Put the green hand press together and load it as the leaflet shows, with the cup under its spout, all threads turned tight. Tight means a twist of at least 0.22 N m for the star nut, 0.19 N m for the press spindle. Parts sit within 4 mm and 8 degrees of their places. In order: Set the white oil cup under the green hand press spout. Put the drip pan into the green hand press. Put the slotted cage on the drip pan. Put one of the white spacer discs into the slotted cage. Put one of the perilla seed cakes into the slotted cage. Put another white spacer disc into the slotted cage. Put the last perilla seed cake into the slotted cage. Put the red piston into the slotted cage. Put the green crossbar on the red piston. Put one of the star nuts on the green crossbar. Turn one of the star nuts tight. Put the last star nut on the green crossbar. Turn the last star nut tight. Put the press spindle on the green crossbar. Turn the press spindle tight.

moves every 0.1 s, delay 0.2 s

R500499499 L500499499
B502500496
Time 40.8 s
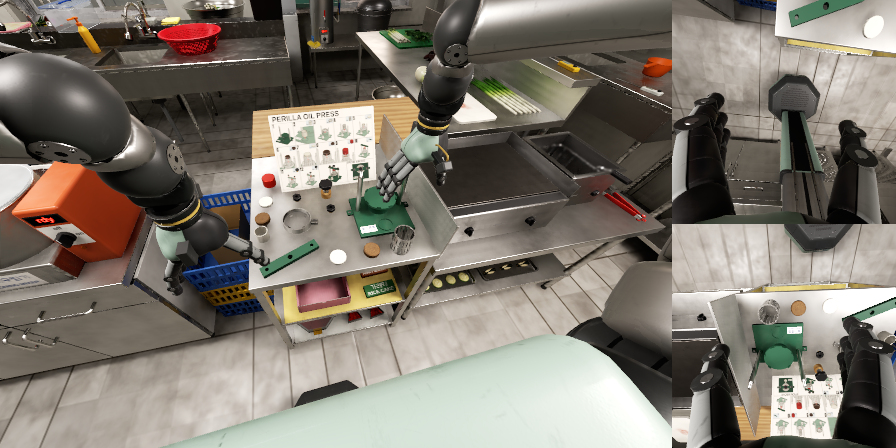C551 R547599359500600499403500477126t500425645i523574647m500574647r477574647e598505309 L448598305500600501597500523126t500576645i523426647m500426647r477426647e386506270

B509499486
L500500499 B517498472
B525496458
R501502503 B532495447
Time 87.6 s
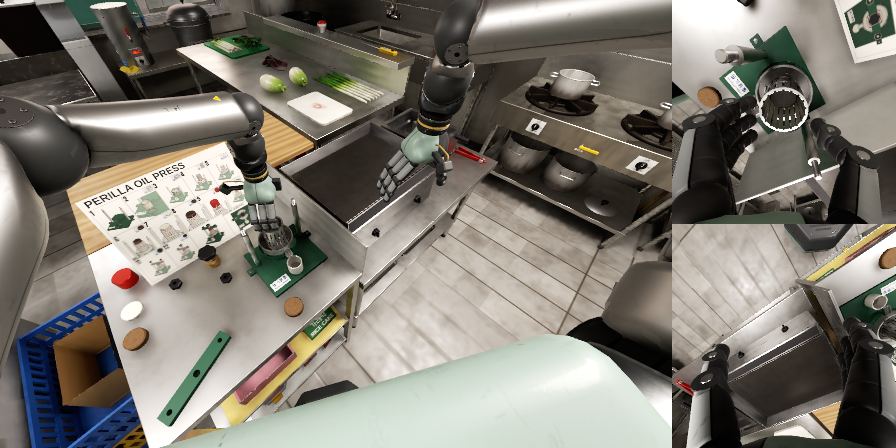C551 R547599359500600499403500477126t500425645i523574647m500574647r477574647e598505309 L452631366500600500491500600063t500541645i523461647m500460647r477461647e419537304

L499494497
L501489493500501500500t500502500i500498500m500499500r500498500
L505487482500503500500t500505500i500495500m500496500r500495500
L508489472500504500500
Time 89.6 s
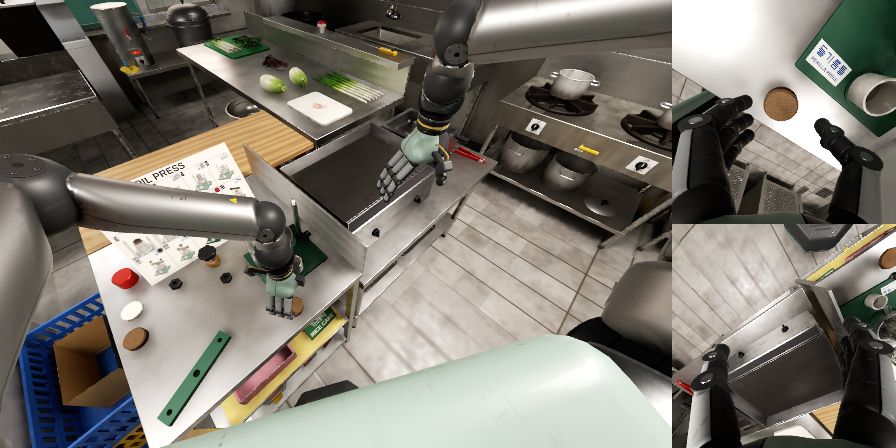C551 R547600359500600499403500477126t500425645i523574647m500574647r477574647e598505309 L469665318500600500526500597071t500545645i523456647m500456647r477456647e409554302

L499504499
hold
hold
hold
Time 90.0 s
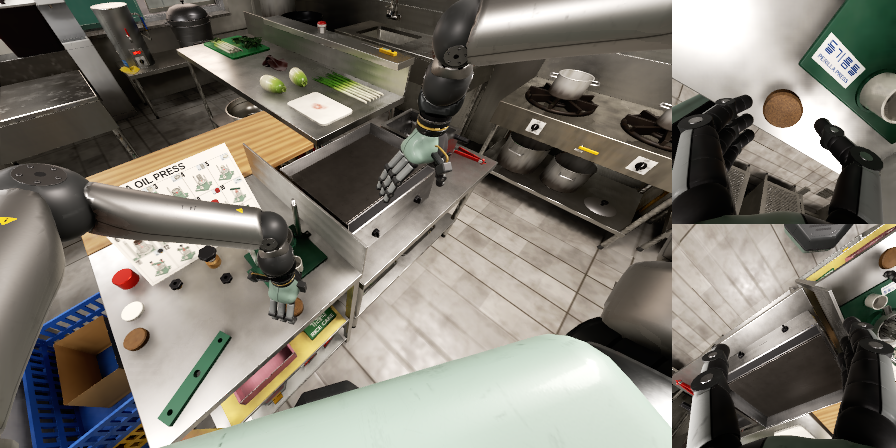C551 R547600359500600499403500477126t500425645i523574647m500574647r477574647e598505309 L469668318500600500526500597071t500545645i523456647m500456647r477456647e410556302

L499509498t500497500i500503500m500503500r500503500
L499518497i500501500m500502500r500501500
L499517498t500498500m500501500
L499513499t500496500i500503500m500503500r500503500
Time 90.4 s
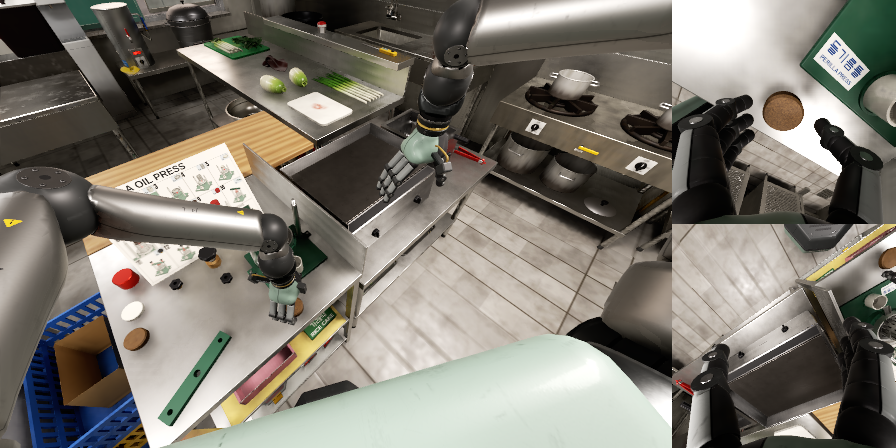C551 R547600359500600499403500477126t500425645i523574647m500574647r477574647e598505309 L469672318500600500526500597069t500544645i523458647m500458647r477458647e411559303

L499508499t500493500i500507500m500507500r500507500
L499504498t500490500i500510500m500510500r500510500
Lt500499500i500500499m500501500r500501500
Lt500495500i500502500m500502500r500502500
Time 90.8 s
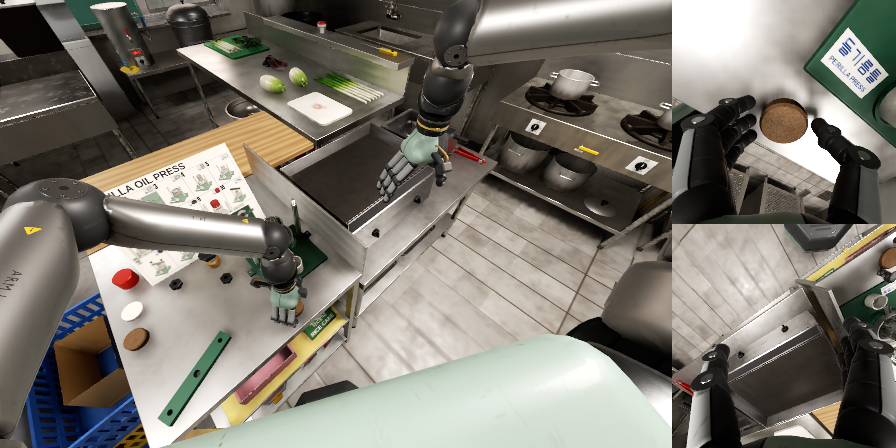C551 R547600359500600499403500477126t500425645i523574647m500574647r477574647e598505309 L468676318500600500526500597058t500539645i523463647m500463647r477463647e411561302

Lt500492499i500503499m500504499r500503499
Lt500490498i500506499m500506499r500506499
Lr500505499
Lt500492499i500504500m500508499r500504500
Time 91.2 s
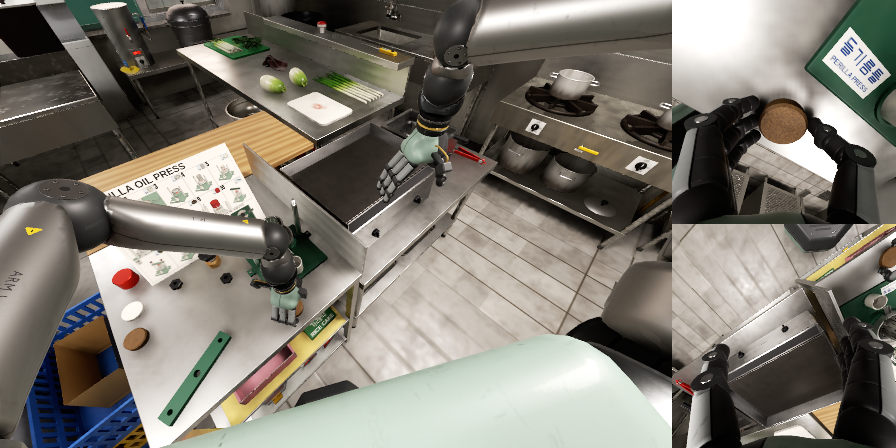C551 R547600359500600499403500477126t500425645i523574647m500574647r477574647e598505309 L468676318500600500526500597052t500534645i523466646m500464647r477467646e411562302

L500500500i500503500m500509499r500503500
Li500503500r500503500
Lt500493499i500503500m500511499r500503500
Lt500493499r500503500
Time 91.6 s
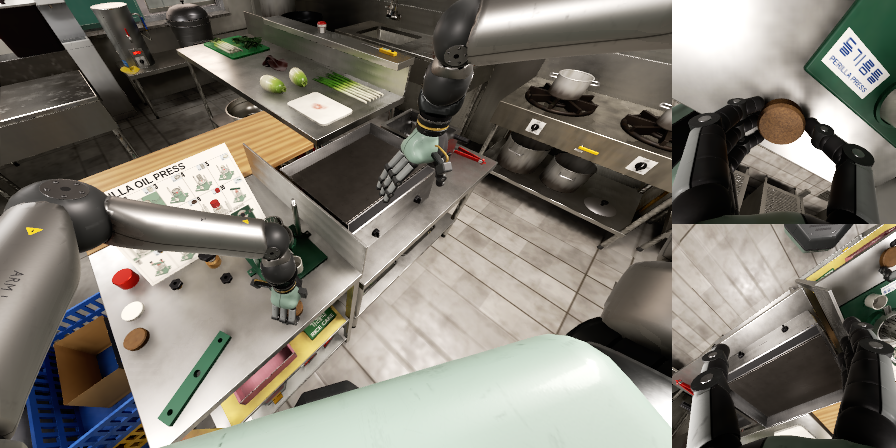C551 R547600359500600499403500477126t500425645i523574647m500574647r477574647e598505309 L469677318500600500526500597050t500532644i523470646m500464647r477470646e411562302

Li500502500m500511499
hold
hold
Lt500494499m500507499
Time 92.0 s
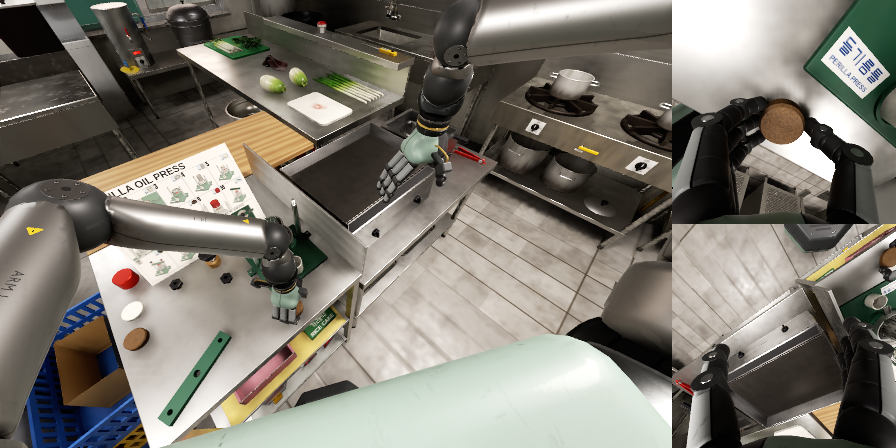C551 R547600359500600499403500477126t500425645i523574647m500574647r477574647e598505309 L469677318500600500526500597047t500531644i523472646m500466647r477472646e411562303

L499498499t500496499i500499500m500506499
L499495499t500497500r500499500
L499490499t500498500i500498501m500505500
L499485499t500499500
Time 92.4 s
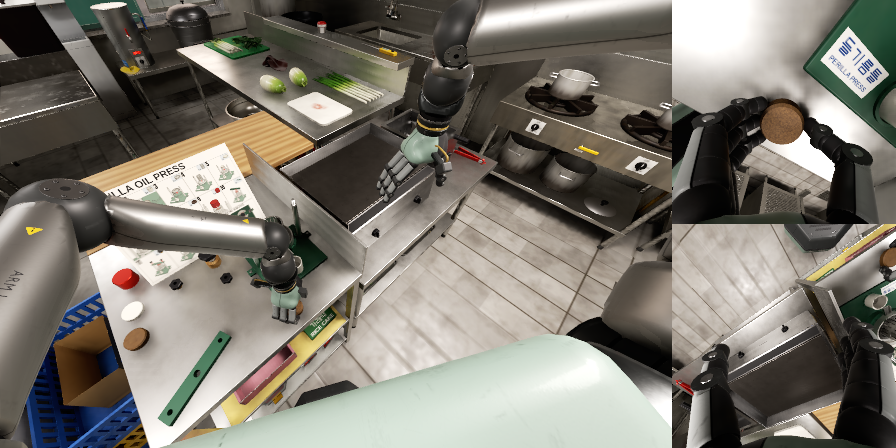C551 R547600359500600499403500477126t500425645i523574647m500574647r477574647e598505309 L469676318500600500526500597047t500531645i523472646m500466647r477472646e411561302

L499483499m500504500r500499500
L500484499i500499500
L500490499t500499500r500499500
L499495499m500504499
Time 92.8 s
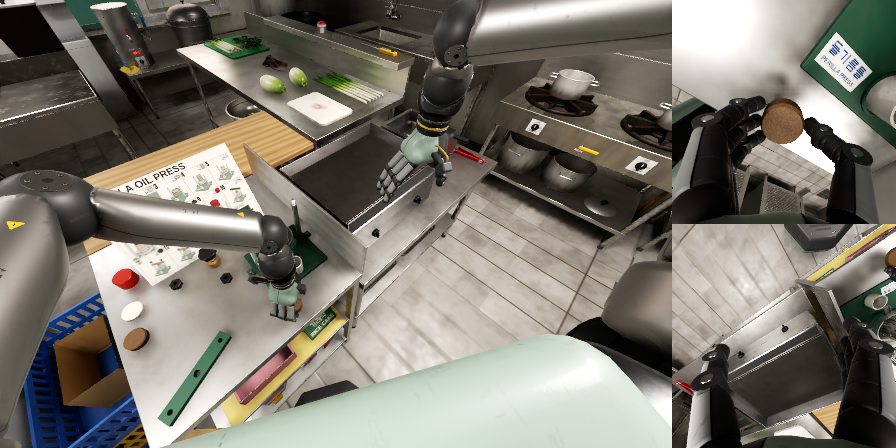C551 R547600359500600499403500477126t500425645i523574647m500574647r477574647e598505309 L469669318500600500526500597047t500532645i523471647m500467647r477471646e410557302

Lt500498500
Lm500505499
Lt500496499i500501500r500501500
L500497499t500495499
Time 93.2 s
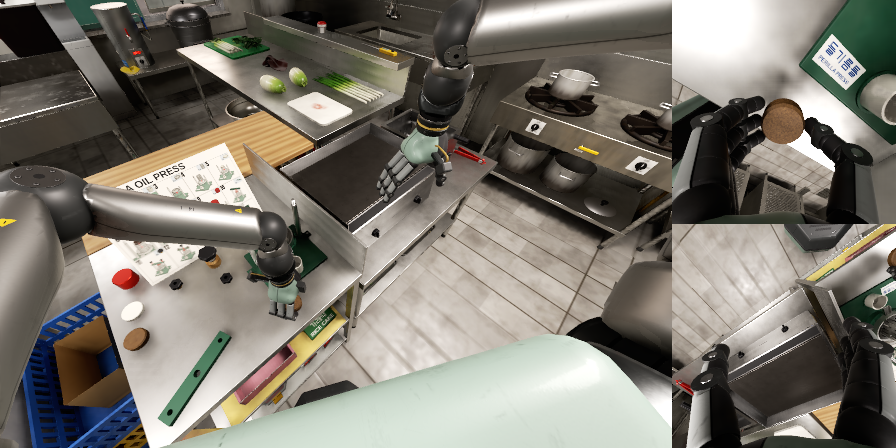C551 R547600359500600499403500477126t500425645i523574647m500574647r477574647e598505309 L468668318500600500526500597047t500532645i523470647m500467647r477470646e409556302

L500491499
L498481503500499500500i500501500m500505499
L496470509500497500500
L493462517500494501500t500497499m500504499e496473498
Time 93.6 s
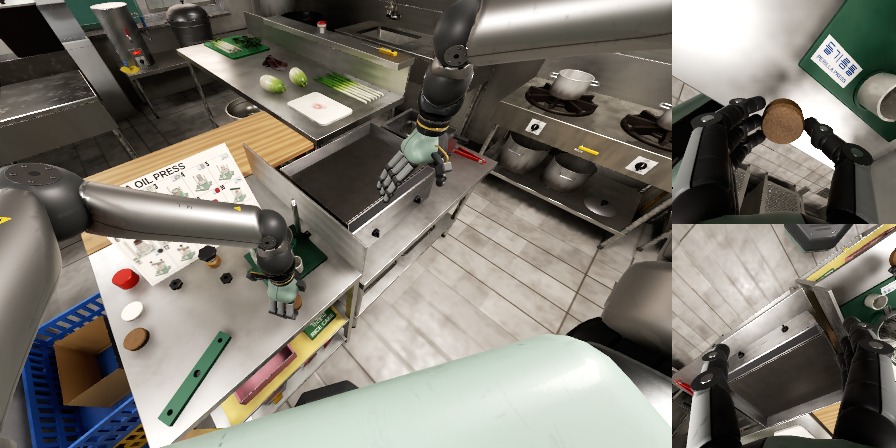C551 R547600359500600499403500477126t500425645i523574647m500574647r477574647e598505309 L468664319500600500526500597047t500532645i523471647m500467647r477471646e409554302

L490457526500491500500t500498500e495471496
L489460528500490500500t500499500i500499500r500499500e497475496
L491470523500492500500
L492476521500493500500
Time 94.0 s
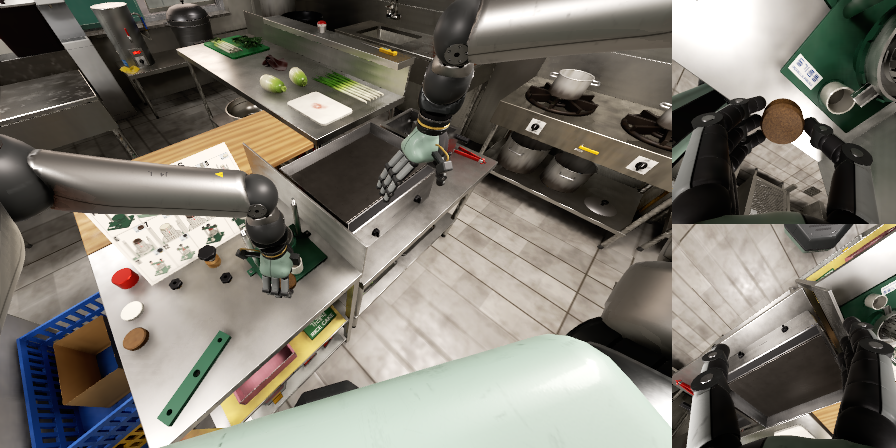C551 R547599359500600499403500477126t500425645i523574647m500574647r477574647e598505309 L465646329500600500514500599047t500532645i523471647m500467647r477471646e406541300

L492477521500493500500
L489475527500491501500t500497499r500501500
L486471537500489501500t500496499i500501500m500505500
L486473540500489500500
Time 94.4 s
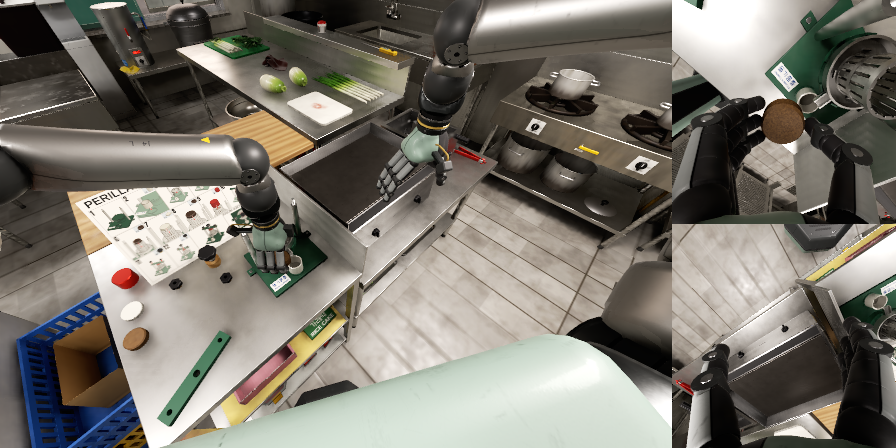C551 R547599359500600499403500477126t500425645i523574647m500574647r477574647e598505309 L461636340500600500502500600047t500532645i523470647m500467647r477470646e407536300

L487481536500490500500
L488490530501492500500m500505499
L491496522501494500500t500497500m500504499
L492500519501495501500t500498500
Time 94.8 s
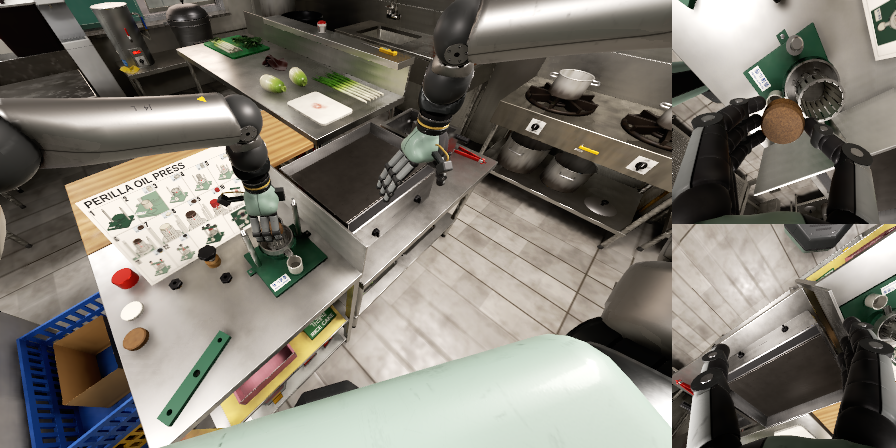C551 R547599359500600499403500477126t500425645i523574647m500574647r477574647e598505308 L456627356500600500487500599047t500532645i523471647m500467647r477471646e412533301

L492503519501495501500i500499500r500499500
L493504516500496500500t500499500
L496505509500498500500
L498504503501499500500m500503500
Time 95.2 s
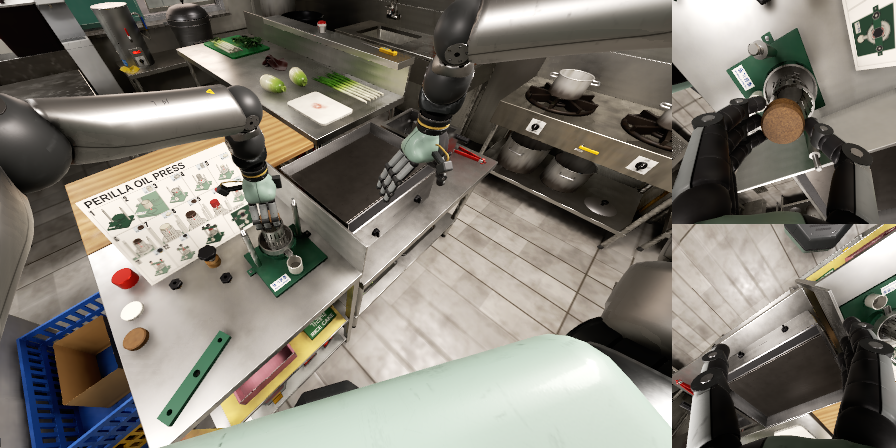C551 R547599359500600499403500477126t500425645i523574647m500574647r477574647e598505309 L453628365500600499479500598047t500532645i523471647m500467647r477471646e418536303

Lt500498499
L498499498t500497499m500504499
Li500501500r500501500
Lt500496499m500505499
